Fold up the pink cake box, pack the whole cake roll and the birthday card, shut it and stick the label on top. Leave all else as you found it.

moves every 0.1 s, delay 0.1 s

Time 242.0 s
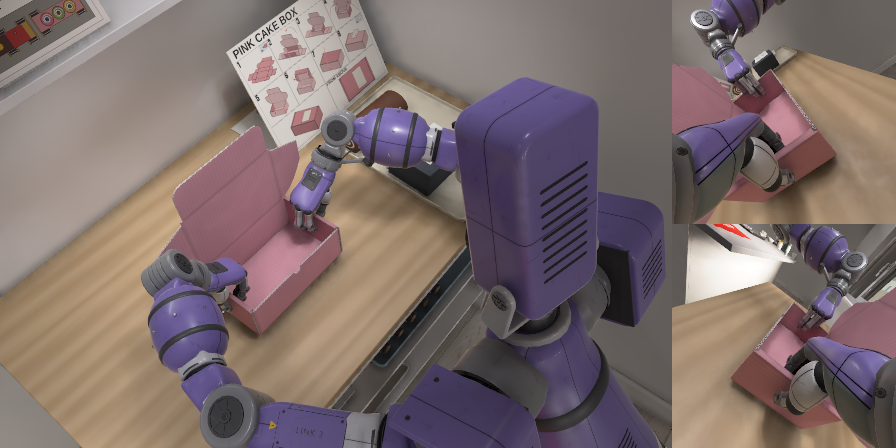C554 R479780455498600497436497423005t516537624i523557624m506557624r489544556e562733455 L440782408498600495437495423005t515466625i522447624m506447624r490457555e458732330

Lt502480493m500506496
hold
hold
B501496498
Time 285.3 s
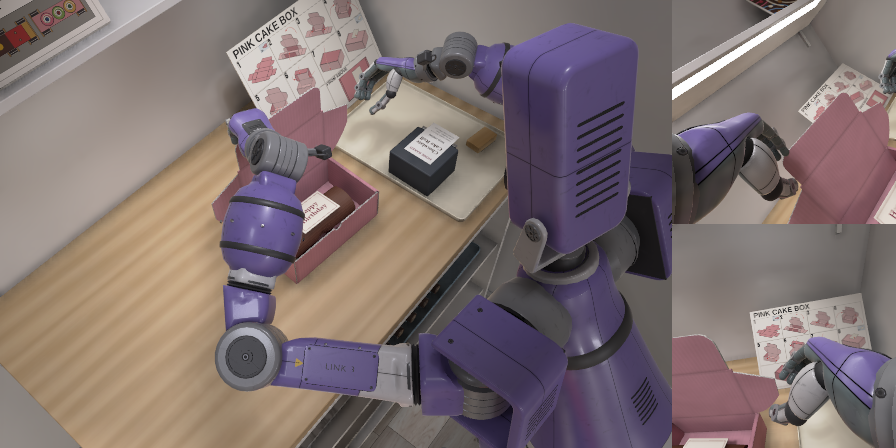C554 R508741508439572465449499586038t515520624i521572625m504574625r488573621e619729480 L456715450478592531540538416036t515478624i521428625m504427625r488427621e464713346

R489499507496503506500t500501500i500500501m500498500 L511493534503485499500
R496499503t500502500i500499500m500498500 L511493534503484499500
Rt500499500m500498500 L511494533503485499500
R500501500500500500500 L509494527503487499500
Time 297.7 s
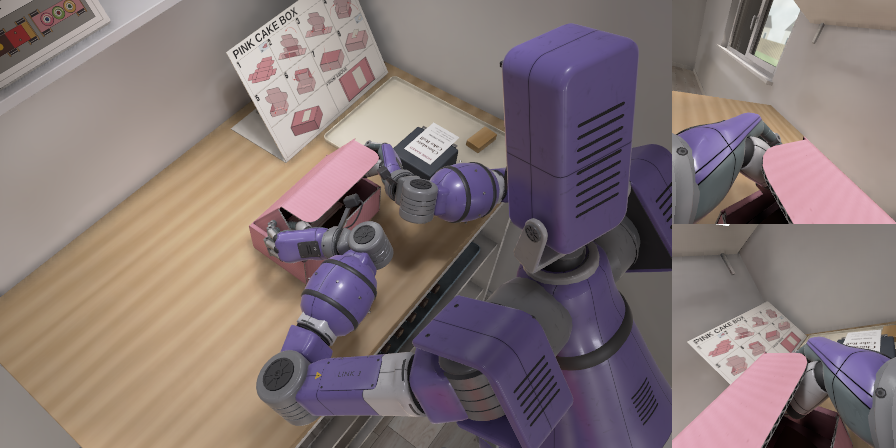C554 R501761481421549537539494592023t515529625i522569625m504566626r488565621e597759464 L463761439456549575588506547000t516462624i521447625m504448624r488444621e475748348

R506497498i499496500
R512493495i499496500
R518490493i500496500e510496505
R521487492501499499500t500502500i500498500e512494507 Lm501500500
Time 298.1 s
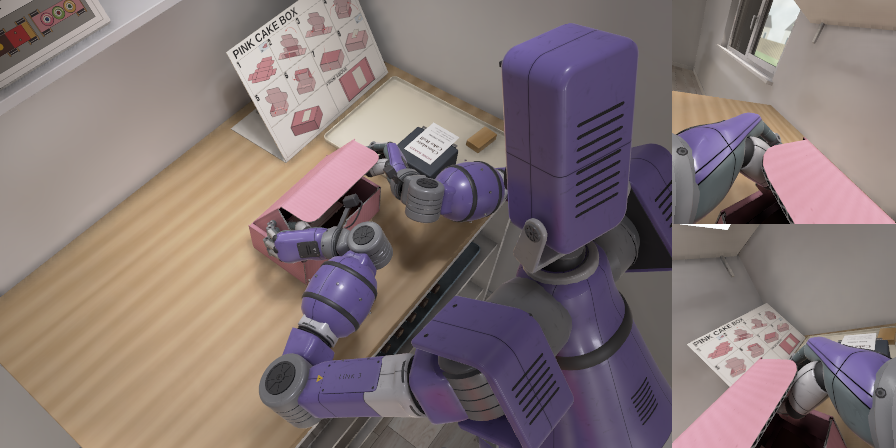C554 R505759479421549536539494592021t515529625i521565625m504565625r488565621e599759464 L463761438456549575588506547000t516462624i521447624m504449624r488444621e476750348

R519487497502495497500t500506500i500501500m500496500r500496500e519490510
R515489506503490494500i500502500 L499503499
R510491515504484491500t500506500m500496500
R507492521506480489500t500506500m500495500r500496500
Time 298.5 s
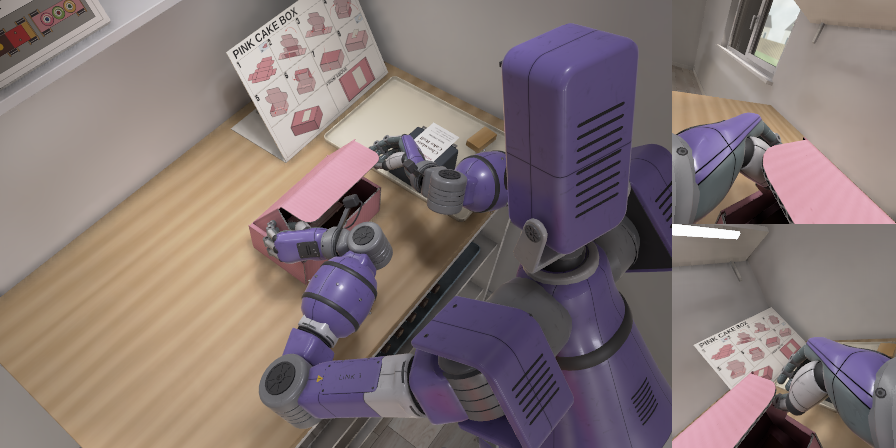C554 R512754479421553530528489595014t515534625i521565625m504561625r488562621e607755468 L463761438456549576588506547000t515462624i521447624m505448624r488444621e476750348

R505493523507478489500t500505500r499496500
R505493524507477488500t500505500m500495500
R503494523506477488500t499505499m500495500r500496500e533462511
R500494522506478488500m500495500r500496500e523466509
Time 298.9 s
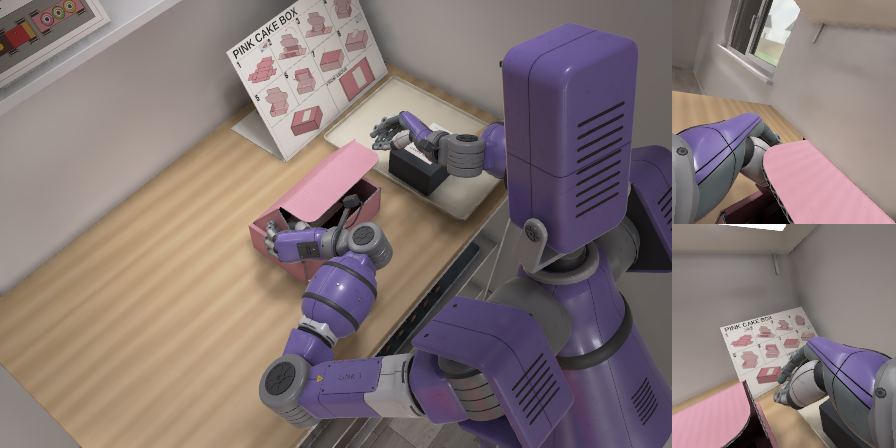C554 R515752488425565511495477597006t516540625i521565626m504556625r487558621e623742475 L463761438456549576588506547000t515462624i521447624m505448624r488444621e476750348

R493496520506478488500m500495500r500496500e511473507
R485500516506478488500t500503499i500497499m500500499r500498500e497481507
R479501514507477489500t500499500i500499500m501500500
R477502513507477489500t500500501i500495500m500498500r500497500
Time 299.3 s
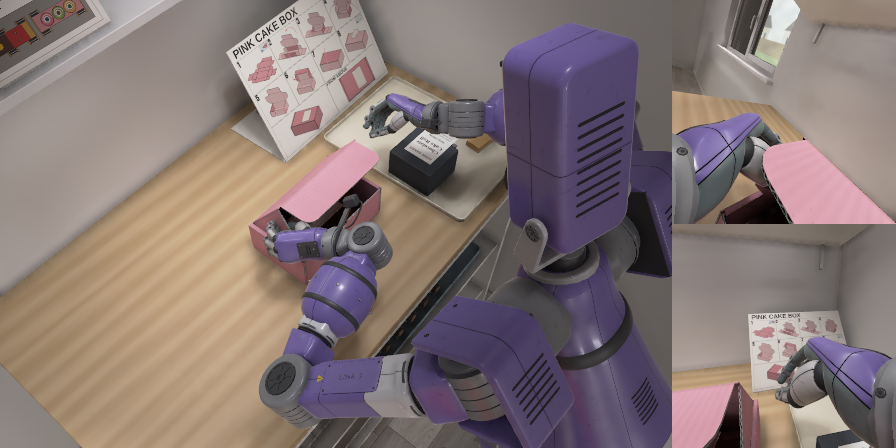C554 R511752495436577495460473588000t515543624i521564625m504552625r487554621e628730478 L463761438456549576588506547000t515462624i521447624m505448624r488444621e476750348

R476501514507477488500t500500501
R477502514507478488500i500495500m500498500
R476502513507478488500i500495500 Lm499500501
R476502512507478488500i500495500
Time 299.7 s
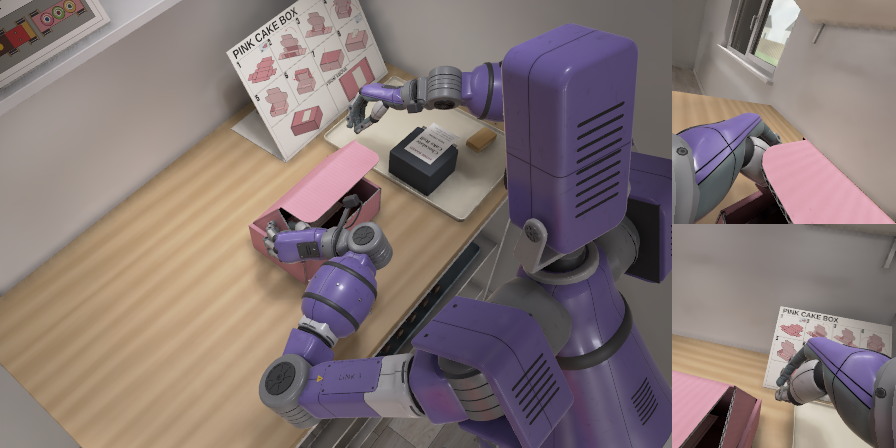C554 R503753500454587484430475567000t515543625i521559625m504551626r487551621e618725481 L463761438456549575588506547000t515462624i521447624m505448624r488444621e476750348

R475502509506478488500i500495500
R474503505506480489500i500494500
R470504494506484489500t500502499i500496500
R464505480505488489500t501506498i500497499m500498499
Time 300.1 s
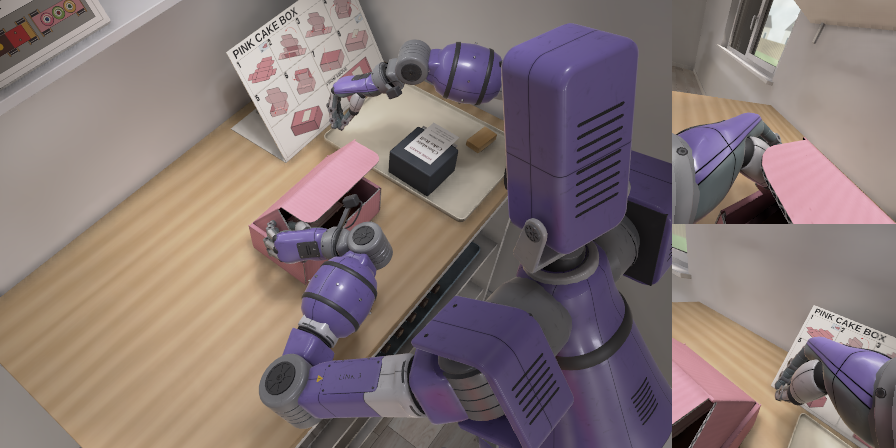C554 R493754503475595481410484541000t515542625i521554626m504551626r487551621e600721482 L463761438456549575588506547000t515462624i521447624m504448625r488444621e476750348

R460506470504492490500t501504498
R458506467504494490500t501504498e449489483
R461506467504494490500t500505498e451488480 Lt496488496m501504497
R467506467503495491500i500498499e457490479
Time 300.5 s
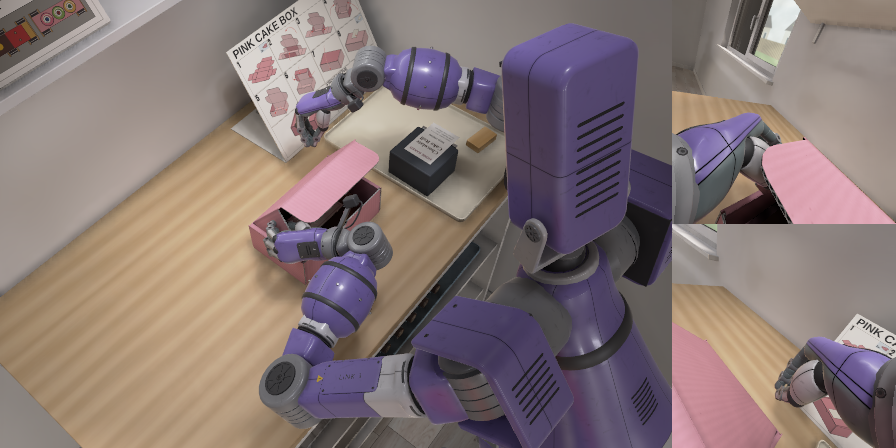C554 R476757491492598484404497528000t515543624i521554626m504551625r487551621e579717477 L463761438456549575588506547000t515462624i521447624m504448625r488444621e476750348

R474507469503496492500
R478505471503496493500 Lm500501499
R482505475502496494500
R486504481502497496500
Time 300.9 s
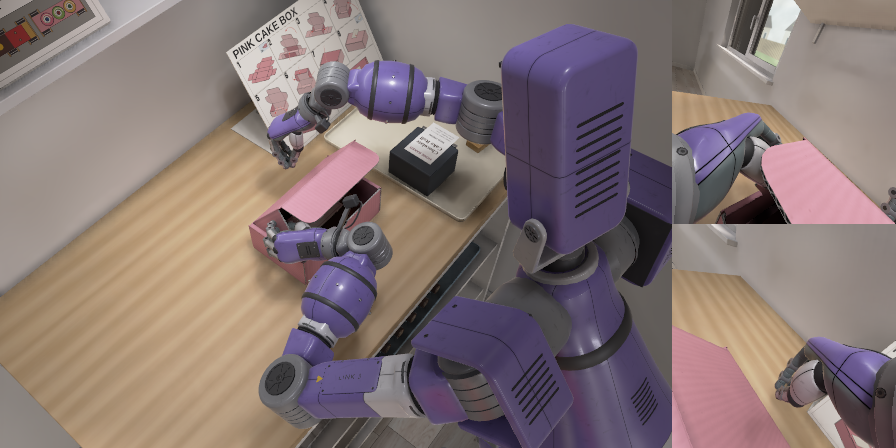C554 R466760478505599488403508522000t515544624i521554625m504551625r487551621e562714468 L462761438456549575588506547000t515462624i521447624m505449624r488444621e476750348

R492502490501499498500
R498501496
hold
hold
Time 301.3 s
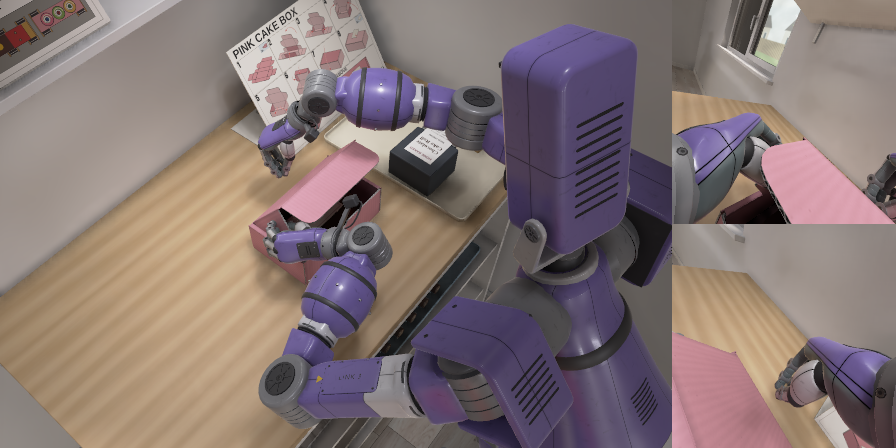C554 R463760474508599489403510520000t515544624i521554625m504551625r487551621e557714464 L462761438456549575588506547000t515462624i521447624m504449624r488444621e476750348

R501501499500499500500
R503502497 Lt498490496i499509496m500501500
R506503496500499500500 Lt499497499i500503499m500501500
R508503494500499500500 Lt500501500i500499500m500499500r500499500
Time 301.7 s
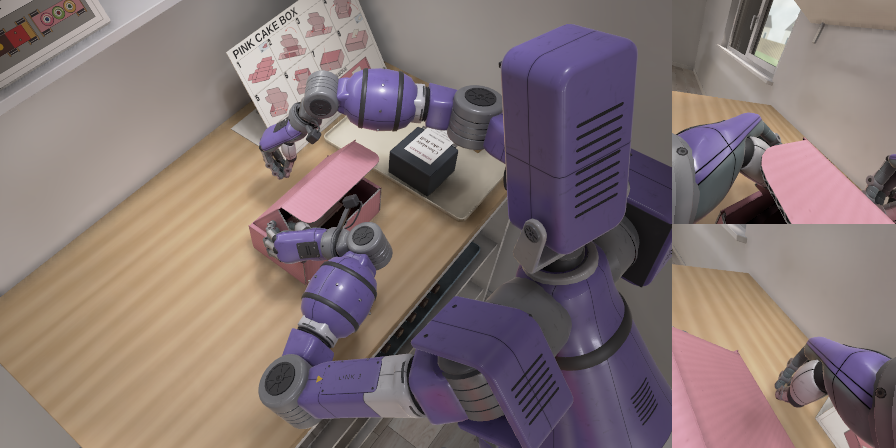C554 R464761474508599489402510520000t515544624i521554625m504551625r487551621e557714465 L462761438456549575588506547000t515463624i521447624m504449624r488444621e476750348

R509503493500498500500 Lt500501500i500499500m500498500r500498500
R508504493 Lt499502500i500498500m500497500r500497500
R508504494500499499500 Lt500502500i500498500m500497500r500497500
R508504494500499499500 Lt500506500i500494500m500492500r500494500
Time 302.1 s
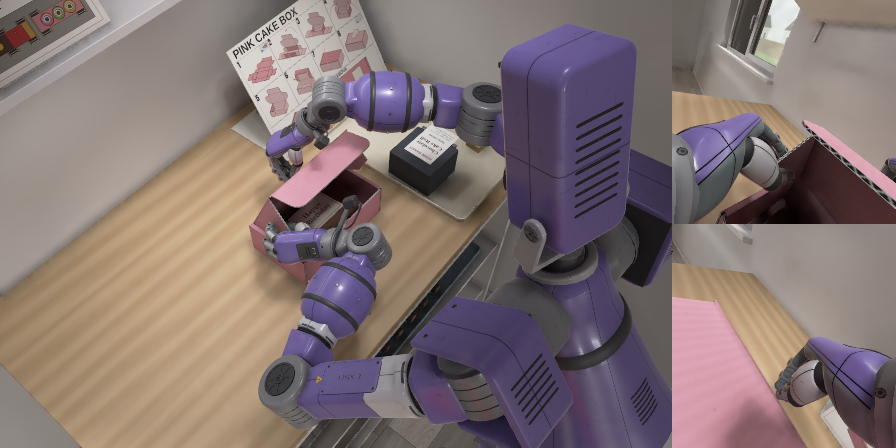C554 R468762471508599490402510518000t514545624i521554626m504551625r487551621e562715468 L462761438457550575588506547004t515465624i521445625m504447624r488442621e476750347

R506504496t502508497i499494497m500496498 L502499498t500506500i500490500m500490501r500494501
R503503498499499500500t502515494i499490496m500494497 L504497495i500493501m500491501r500495501e503505496
Rt502513495i499492497m500495498 L507492488e506509491
Rt501503499i500497499m500498499 L510488482e507511488
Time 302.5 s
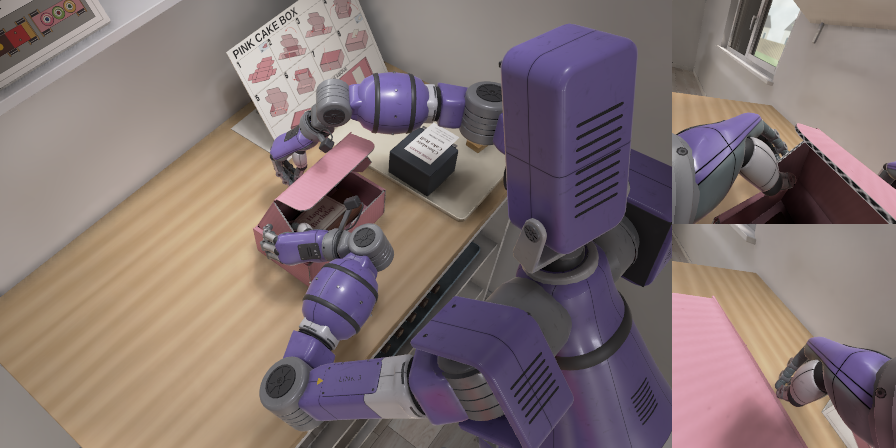C554 R470763470508599489402510516000t515546623i521554625m504550625r487551621e564716470 L464761437457550575588506547019t515471624i521436625m504437625r488436621e476751347

Rt501501500i500498500m501499500 L511486478499501501500r500499500e507512486
L510485477497502502500t500499500i500503500m500502500r500503500e506511484
Rt500502499i500498499 L503482474492505505500t500498500i500505500m500504501r500505500e497498477
L498480472488509508500i500506500e488483470
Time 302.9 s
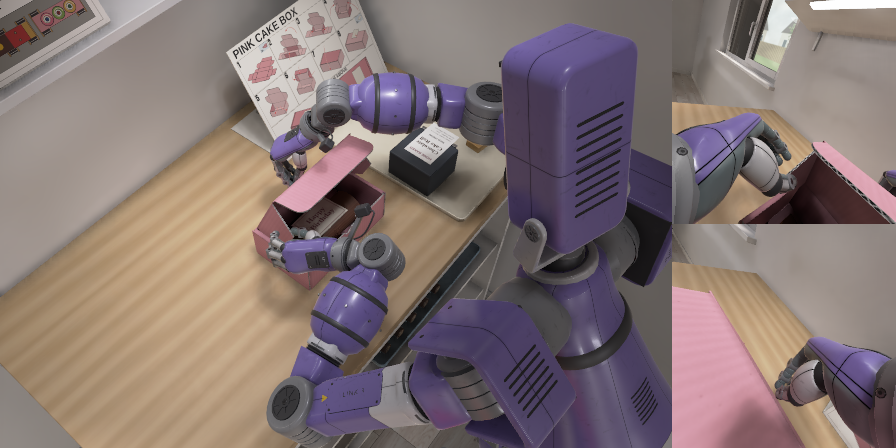C554 R470763470508599489402510516000t515544624i521555626m504551626r487551621e564716469 L468754427458551575589510544020t515472625i521437626m504437625r488437622e479756341

L496479473484512510500i500506500m500505500r500505500e483474468
Rt500503499 L496479480482513511500i500506500m500506500r500505500e485471472
L499477491481514512500i500506500m500506500r500505500e487472484
L502476501481514512500i500506500m500505500r500505500e488475497
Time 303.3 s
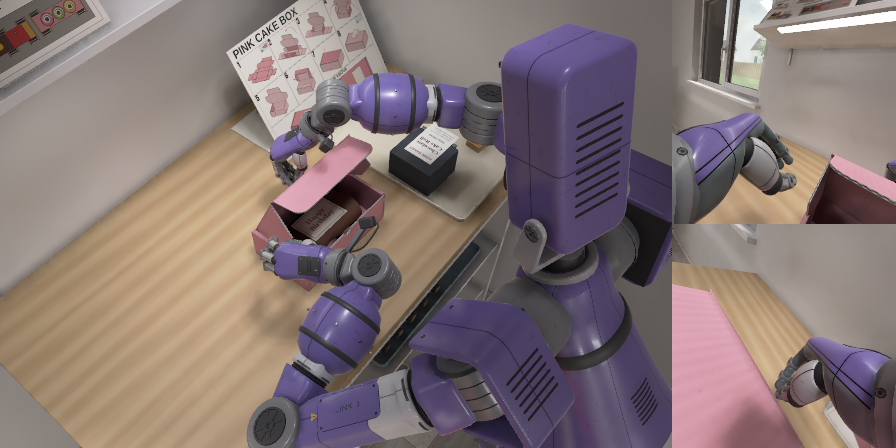C554 R470763470508599489402510516000t515544624i522555625m504551626r487551621e564716469 L466746417461562568592532523012t515471625i521445626m504443626r488443622e473747329

Rt500504499i499497499 L505477508482514511500t500498500i500503500r500505500e489478506
L505476510482513511500t501492498i499504498m500502499
L507477512482513511500t500496500i499502499m500503500
L510481515482513511500t500494500i500499500
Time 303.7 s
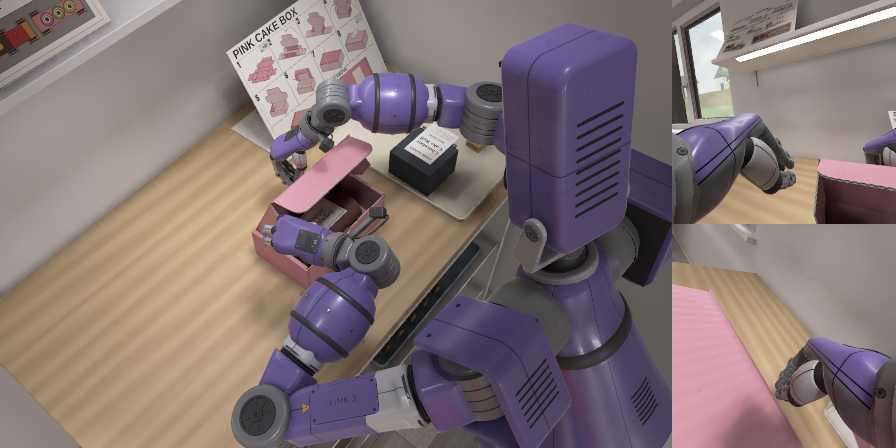C554 R470763470508599489402510516000t515544624i521555625m504551626r487551621e564716469 L468736420462573557587550494002t515467624i521453625m504447625r488449622e468737330

L518486525483513511500
L525492534485512510500t500494500e498489546
L531499539486511509500t500494500e503490553
L534503540487510508500t500493500e508492554
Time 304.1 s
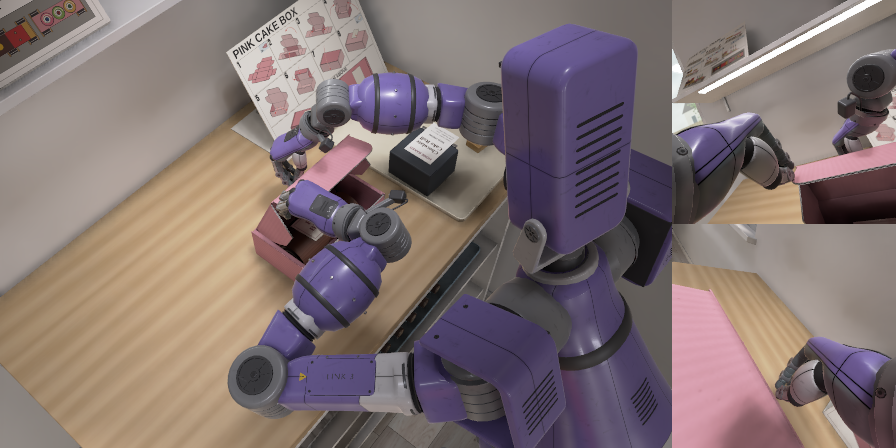C554 R470763470509599489402510516000t515544624i521555625m504551626r487551621e564716469 L477731431460579546575558467000t515464625i521453625m504449626r488449622e467731343

L535509538489508506500t500496498i500499500m500501499e513497551
L535514534491506505500t501495498e516502547
L529514527494505504500e515503536
L522512520496504503500t501494499i500501500m500501500e512502525
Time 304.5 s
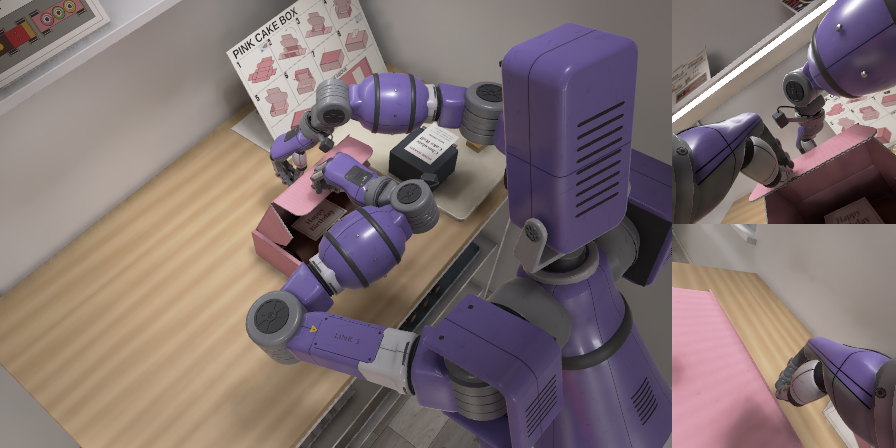C554 R470763470509599489402510516000t515544624i521555625m504551626r487551621e564716469 L491736446457582538565558450000t514461624i521452625m504450625r488449622e472729365

L511506510
Rt500503499
Li500501499
Lt501497499
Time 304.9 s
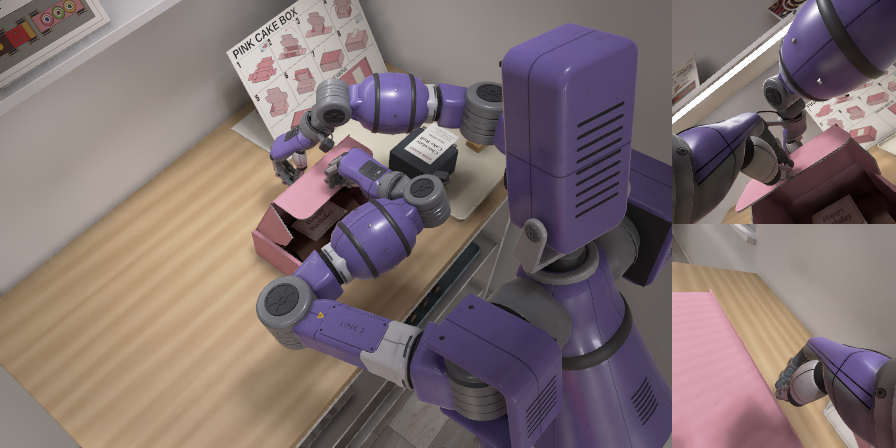C554 R470763470508599489402510516000t515544624i521555625m504551626r487551621e564716469 L495738449456582537562558447000t514460625i521450626m504450625r488449622e475730372

hold
Lt501498499i500500499m499500500
Li500499500
hold
Lt501496499
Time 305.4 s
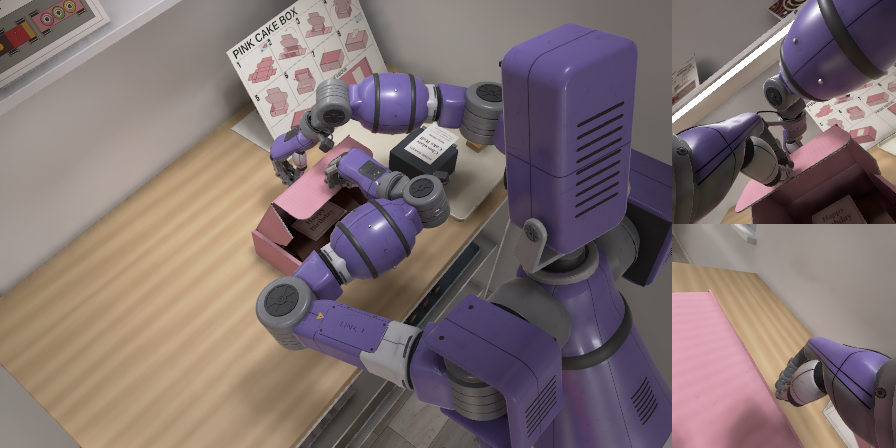C554 R470763470508599489402510516000t515544624i521555625m504551626r487551621e564716469 L495738449456582537562558447000t514461625i521451625m503451625r488449622e475730372

Lm501500500
hold
hold
hold
Ri500498500
hold
hold
Ri500497499 Lt500497499
hold
Lt500497498i501499500
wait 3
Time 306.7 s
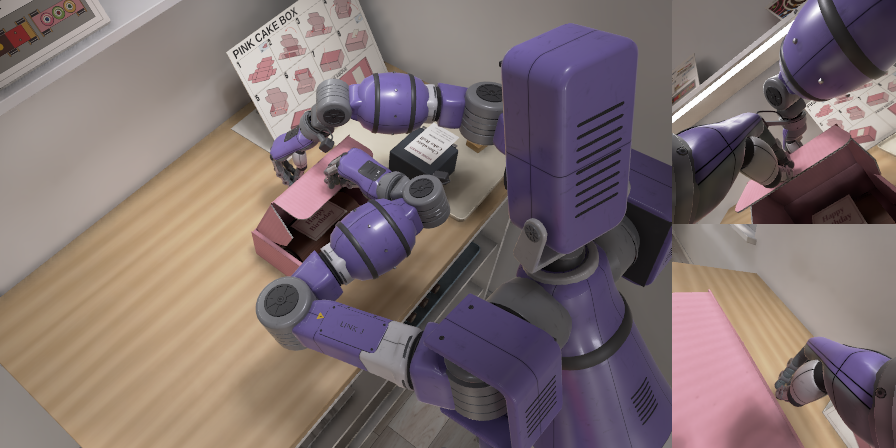C554 R470763470508599489402510516000t515544624i521554626m504551626r487551621e564716469 L495738449456582537562558447000t514461624i522452625m504451625r488449622e475730372

R500498497 L497502500
R501497495 L494504501
R501497494 L494509500500500501500
R501498495 L496514498501500502500
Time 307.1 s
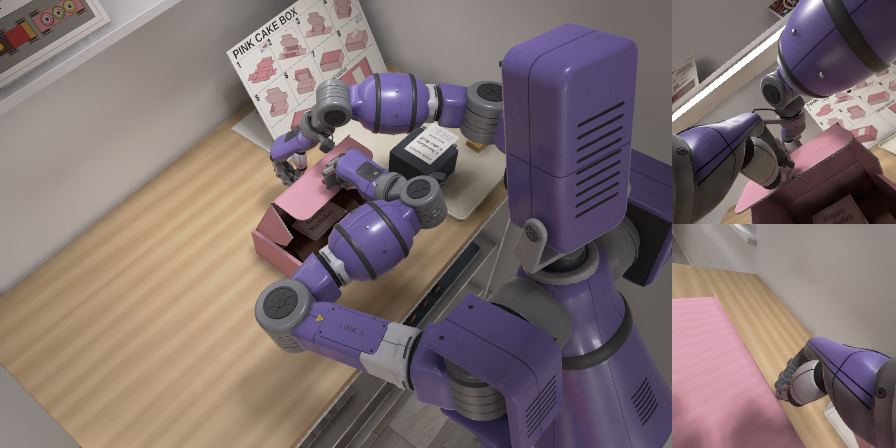C554 R470762468508599489402510516000t515544624i521554626m504551626r487551621e564716470 L494739450456582537562558447000t514461624i522452625m504451625r488449622e474730371

R502500496t501503499 L500517497502500502500i500498500
R502501497 L503518497502500502500i500498500
R503502497 L504519497502500503500i500498500
R503503497 L503520497503500503500i500498500e501509495
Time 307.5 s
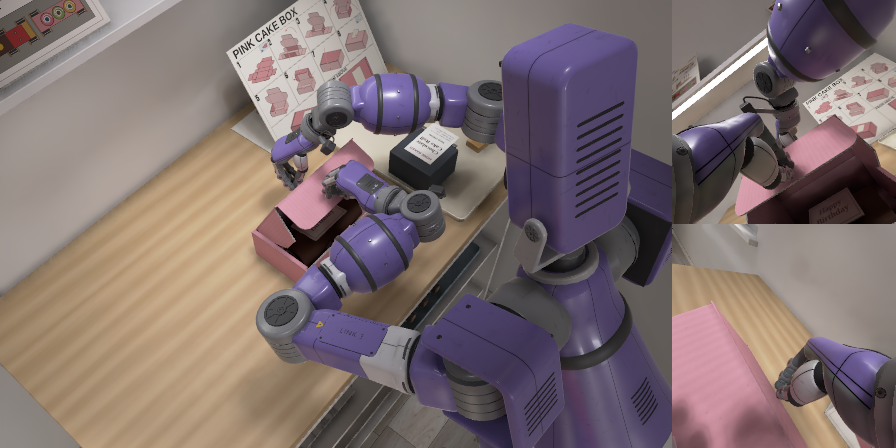C554 R470762467508599489402510516000t514545624i521555626m504551626r487551621e565716470 L494746449453579539561561449000t514461624i521452625m504451625r488449622e475734368

R503503498t501505498i499496498 L502520498503500503500t501491497i500501499m500502499
R502503498t502511496i499492497m500496498 L501519498503500503500t502485494i500505497m500504498
R502504498t502515494i499490496m500495497 L501519499503500503500t501487495i500503497m500503498
R502503498t501507497i500495498m500497498 L499518500502500503500t501491497i499502498m500501499
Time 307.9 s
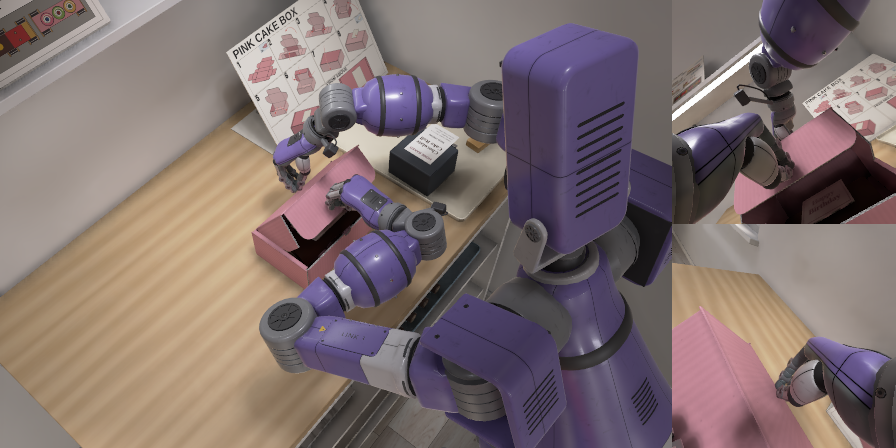C554 R471763466508599489402510516000t515546623i521554625m504551626r487551621e566716471 L495753448450575543558566452000t514460623i522453625m504452624r488449622e475738367

R502503498t500500499i500498499m500499499 L498516501502500503500t502485495i498506497m500503499
R502503499 L498515502502500503500m500503498
R502504498 L499516501i499508497e502505499
R503505498t501506498i500495498m500497499 L500517500501500502500t503487495e502505499
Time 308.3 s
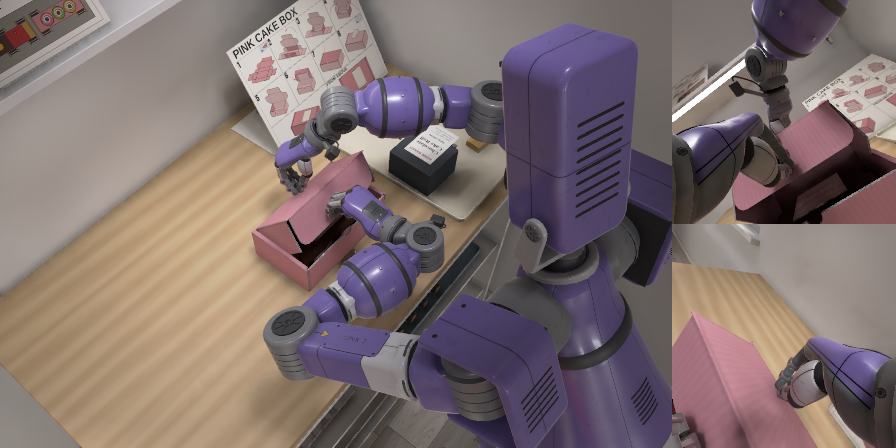C554 R472764465508599489402510516000t514546622i521555625m504551625r487551621e567717471 L495759448447572545555570454000t514457623i521450625m504451625r488449622e477742365

R503506498t502512495i499491497m500495498 L501517499501500502500t503487495i499509496e503507498
R503506498t502513495 L502516499501500501500t503486495e503508498
R503507498t502512495 L501514499501500501500t502494499i499503499m500502500e503506499
R502507498t501503499i500496499m500498499 L501513500t501500500i499500500m500500501
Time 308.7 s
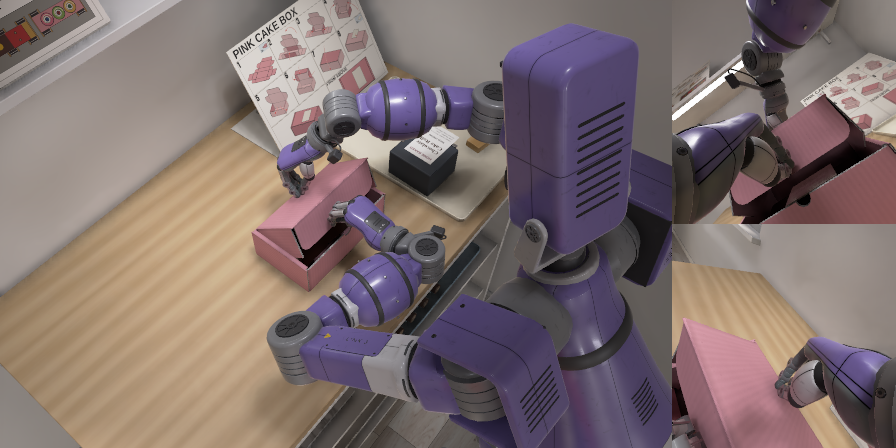C554 R473765464508599489402510516000t514548622i521555625m503551625r487551621e568717472 L496766447445570546553572455000t513457623i522451625m504451624r488449622e478745364

R502507498t501500499i500497499m500499499 L500509500
R502509498i500497499 L500507499i500501500
R503510498t501506497i500494497m501496498e503500502 L501504499
R503511497500500499500t502511496i499491497m501495498e502501501 L501503499
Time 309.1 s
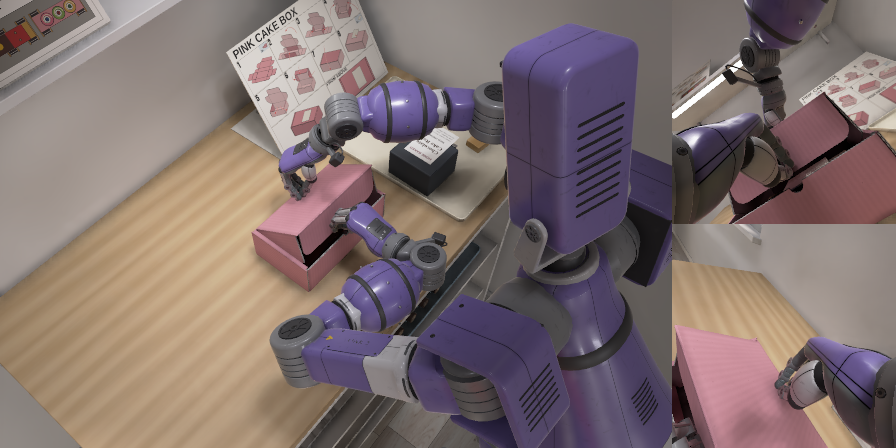C554 R474766464508599489402509516000t514547621i522555626m503551625r487551621e568718472 L496770446445569547553572455000t514459624i521450625m504451625r488449622e479747364

R503512497 L502501499m500499500
R503512497i498491497 L502500499
R503511498t502511496 L502500499
R503510499
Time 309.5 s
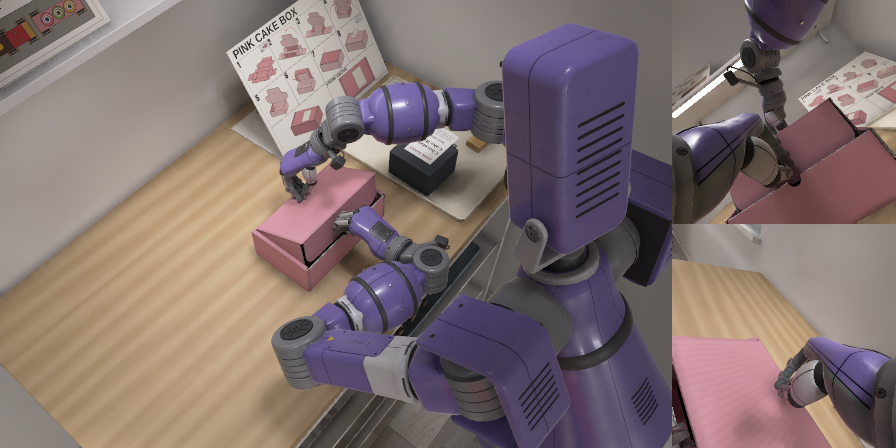C554 R474768463507599489402509517000t514548622i521554625m503550625r487551621e569718472 L498771445445569547553572455000t514460624i522450625m504452624r488449622e479748364

R502510499i499491496 L499499500
Rt503512495
Ri499490496m501495497
hold
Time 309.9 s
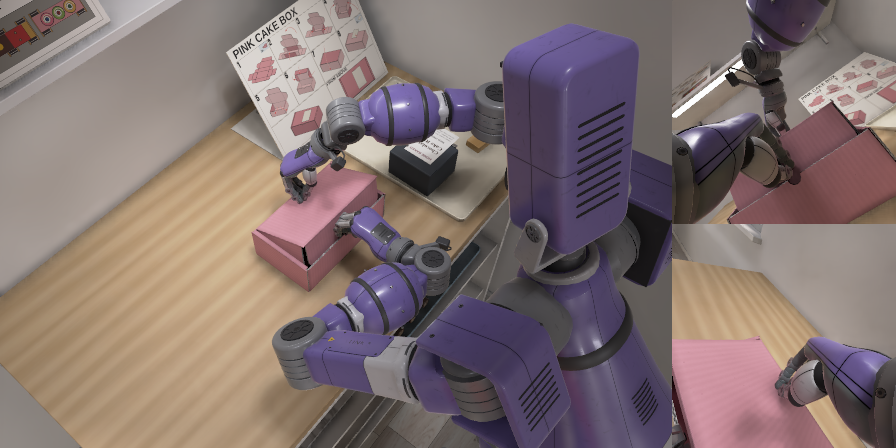C554 R474768463507599489402509517000t514549622i521554625m503550625r487551621e569719472 L498771445445569547553572455000t514460624i522451625m504452624r488449622e479748363

hold
L500497500
R502509499 L502495498500500499500e502504498
L504491496498500497500e503507496
R502507499 L504488495496500495500e501503497
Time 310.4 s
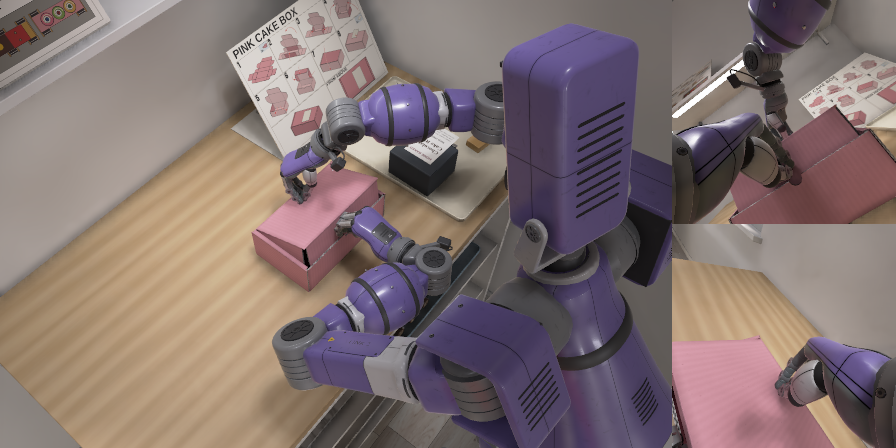C554 R475769463508599489402509516000t514549622i521554625m503550625r487551621e569719473 L499770444445570547553572455000t514459624i522450626m504451625r488449622e480749363

R502505499m501495498 L502484496493500492500
R501505499 L499481498490500488500
R501506499t503512496 L498480499488500486500
R501505499 L497481500489500487500
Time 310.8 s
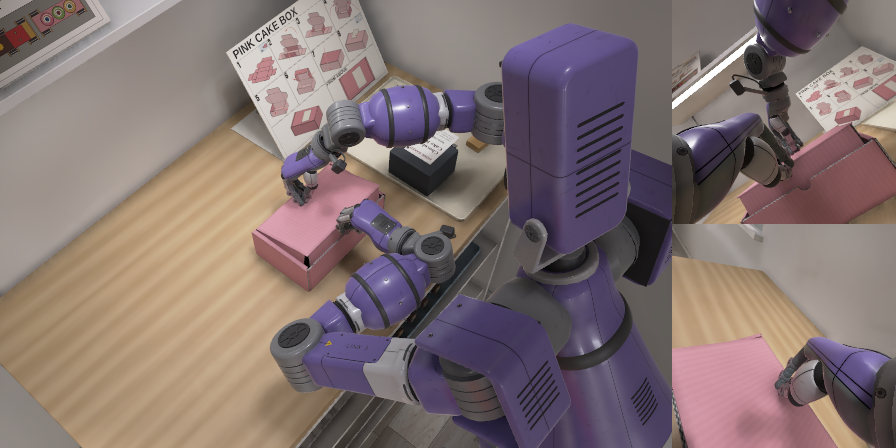C554 R475770463508599489402510516000t514549622i521554625m504550625r487551621e569719473 L500764442454580539561560448000t514459623i522450626m504450625r488449622e479748363

L491485505492500490500
Rt502504498i499494498m501497499 L486491510494500493500e494489501
Rt501498500i500498500m500499500 L485502511e495493498
L488510509
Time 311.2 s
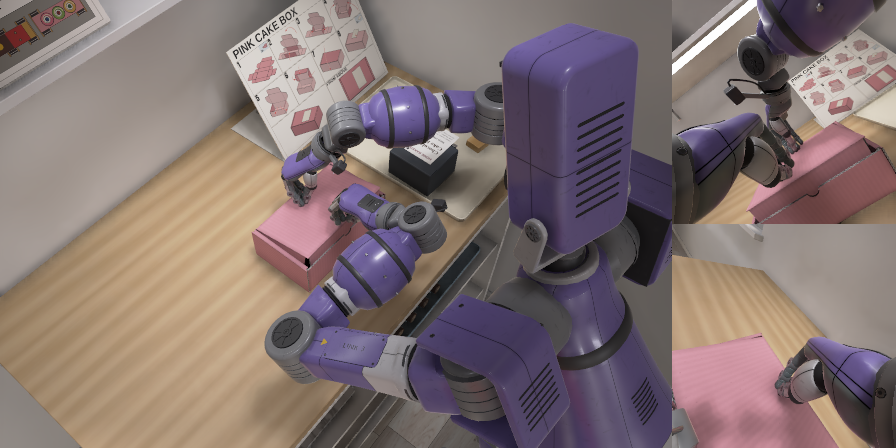C554 R475770463508599489402510516000t514549623i522555626m504551625r487551621e569719473 L497758444467590528569543442000t514459623i522450626m504450625r488449622e477744364

Rt500499500 L493518505i499502499
Ri500499499 L498521501t501497499
R501503499 L501523499
R501501500t500500499 L501522499
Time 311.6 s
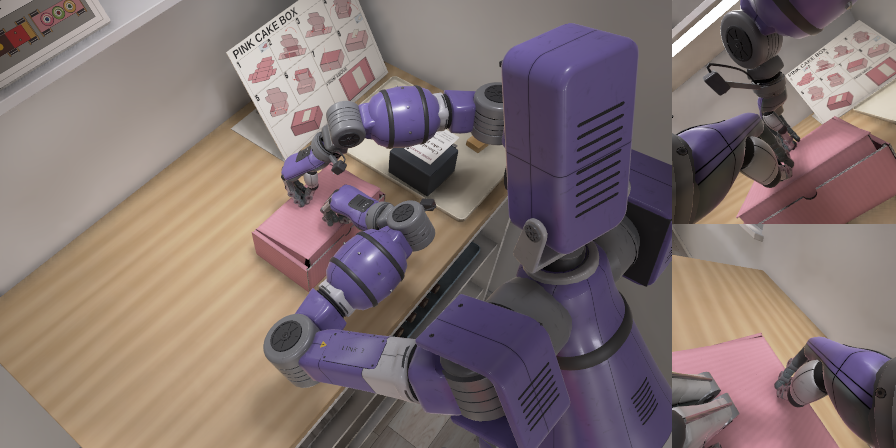C554 R475770463508599489402510516000t514546623i522554626m504550625r487551621e570719473 L494765446468591527569542441000t514459623i521450625m504450625r488449622e477745362

R500491502 L501519499
R500481505 L501516499e501504496
R501474508 L501513500
R504473511 L500509500
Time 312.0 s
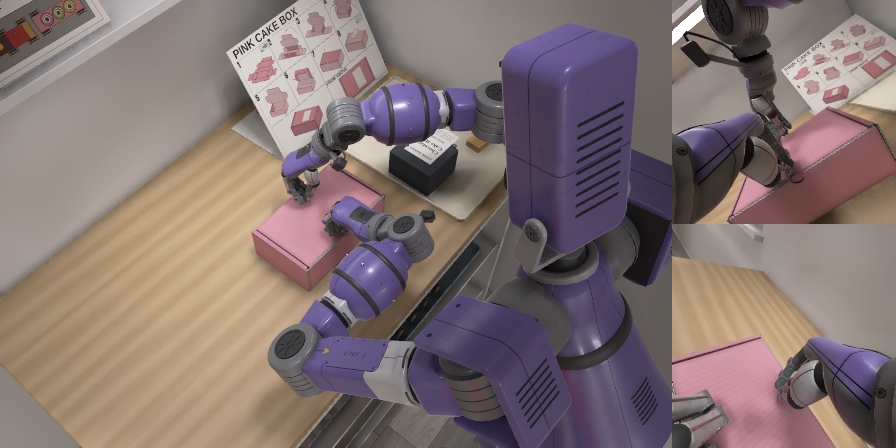C554 R475767463509599489402510516000t514546622i522555625m504550626r487551621e570718473 L495772446467590527569543442000t514458623i521449626m504450625r488449622e479749360

R513474517 L500502500t502497499i500504498m500502499
R522476524 L498493499t502495499i500506498
R527480527 L495482495499502499500t501504501i500498500m500495500r499493501
R526482524e525490511 L490472488499504499500t500519502i502480502m500485501r499482501
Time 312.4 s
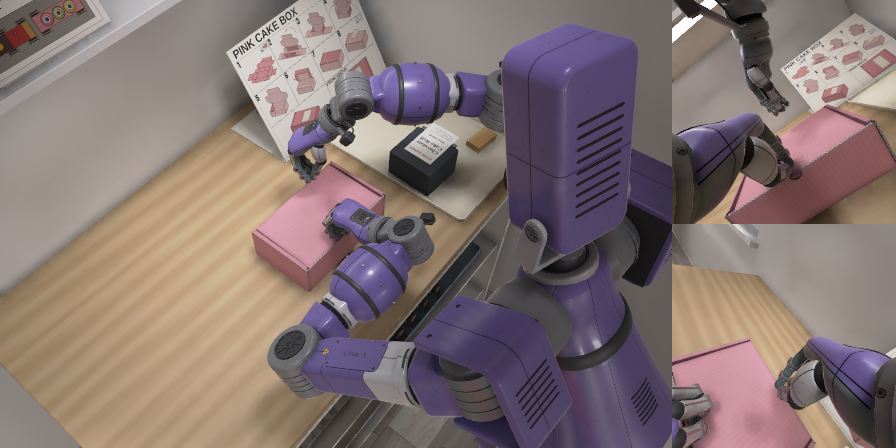C554 R481756470509599489402510516000t514546622i522555625m504550626r487551621e575713476 L494772445468591527569542441000t514457623i522449625m504450625r488449622e478749360

R519489516 L481471476499507499500t500529502i501473501m499475501r500477501
R508496507 L474475467499509499500t500526501i499476500m501481500r500478499e476474449
L469478462498511498500i498486498m501486499e478470437
L469479461498511498500t501493499i499506499m501504499r500505499e486468431
